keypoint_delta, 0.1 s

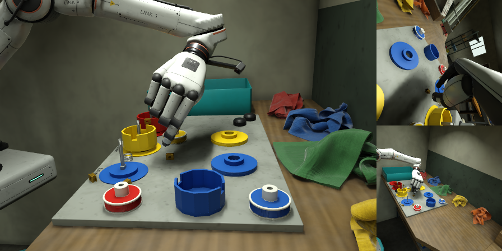R -55 223 632, -43 90 -7, -10 -13 -99, 6, tips 22 47 177, 22 86 178, 9 61 106, -14 57 94, -30 56 84. Base. Camera 1095, -2 30 95, 100 5 0

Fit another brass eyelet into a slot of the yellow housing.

R501498490501500511502504520t500500500i500500500m500500500r500500500l500500500 B500500500
